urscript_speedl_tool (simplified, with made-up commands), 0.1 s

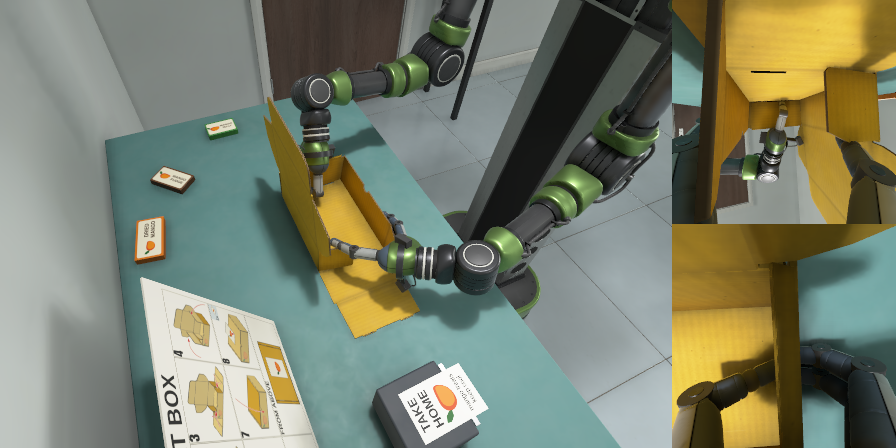R -62 712 670, -23 97 -6, -44 -5 90, 5, tips 0 -10 126, 12 12 130, -12 12 130. L 68 649 494, -58 34 74, -81 -15 -56, 117, tips 0 67 147, 12 -66 148, -12 -67 148. Base. Camera 714, 2 78 62, 100 -2 0

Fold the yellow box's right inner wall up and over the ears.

right: speedl(in_tool([0.013, -0.001, -0.013, 0.05, 0.32, 0.14]), a=5)
right: rq_move(255)
right: set_thumb([0.000, -0.012, 0.011])
right: set_index([0.000, 0.000, 0.000])
right: set_middle([0.000, 0.000, 0.000])
left: speedl(in_tool([-0.004, 0.002, 0.013, -0.19, 0.02, -0.07]), a=5)
left: rq_move(23)
left: set_thumb([0.000, 0.000, 0.000])
left: set_index([0.000, 0.000, 0.000])
left: set_middle([0.000, 0.000, 0.000])
set_base([0.000, 0.000, 0.00])
